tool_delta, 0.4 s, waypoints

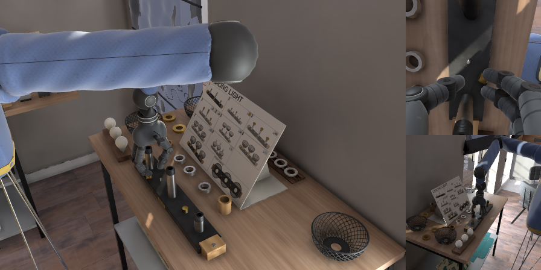R -178 806 1026, 0 100 0, -86 0 -52, 27, tips 0 -25 177, 15 24 178, -15 24 178. Base. Camera 877, -1 55 83, 100 2 0

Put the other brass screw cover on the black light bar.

R498511498503499514502t500499501i500501500m500500500 B500500500
